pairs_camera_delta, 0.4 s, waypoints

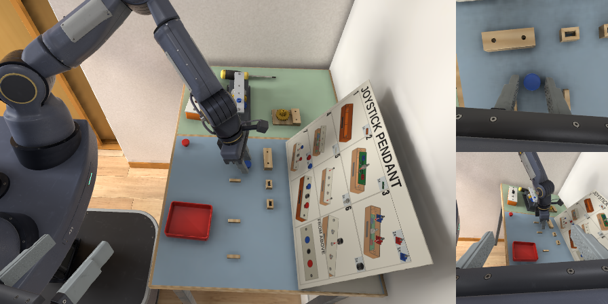R -214 132 395, 35 -54 77, 90 -5 -44, 110. L 51 32 837, 33 60 73, -22 80 -56, 37. Base. Camera 1524, 1 -57 -82

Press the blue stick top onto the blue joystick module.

R: position x=+0 y=+0 z=+0 rotation rx=+0.0 ry=+0.0 rz=+0.0 | L: position x=+0 y=+0 z=+0 rotation rx=+0.0 ry=+0.1 rz=+0.0 grip=-37 | base forward=+0 left=+0 turn_left=+0.0
